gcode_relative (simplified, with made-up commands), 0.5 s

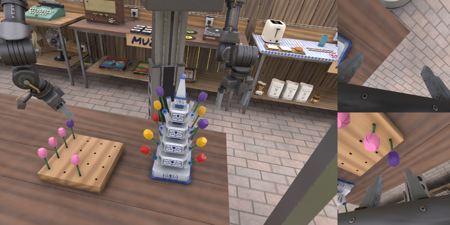R 321 -534 177, -18 38 -91, -85 -52 -5, 43. L 440 125 223, 0 0 -100, 0 100 0, 110. Camera 1062 -361 691, -76 26 -59, 27 96 7

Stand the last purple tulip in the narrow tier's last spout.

T1 G91 G1 X-1.6 Y-2.0 Z-10.4 A-0.1 B0.6 C-0.2 S42.7
